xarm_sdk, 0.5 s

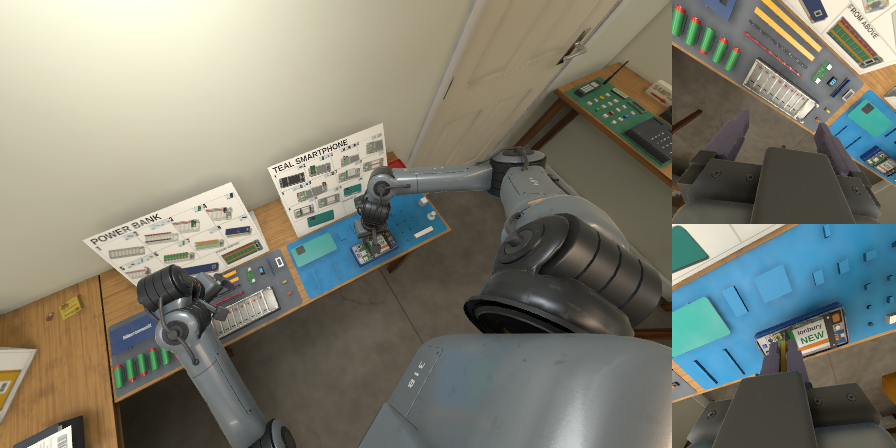R 303 -358 88, 0 0 -100, -60 -80 0, 12. L 495 87 221, 0 0 -100, 0 -100 0, 94. Base. Head -52 66. Camera 197 -47 901, 25 -32 -91, -79 -62 0
right.set_servo_cartesian([303.1, -358.2, 88.4, -180.0, 0.2, -36.8])
right.set_gripper_position(112)
left.set_servo_cartesian([495.3, 86.8, 221.1, 180.0, 0.0, 0.0])
left.set_gripper_position(850)
base.move(0.0, 0.0, 0.0)
head.move(-51.9, 66.0)

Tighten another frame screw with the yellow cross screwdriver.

right.set_servo_cartesian([302.9, -357.9, 91.4, -180.0, -0.1, -37.5])
right.set_gripper_position(73)
left.set_servo_cartesian([495.3, 86.7, 221.3, 180.0, 0.0, 0.0])
base.move(0.0, -0.1, 0.0)
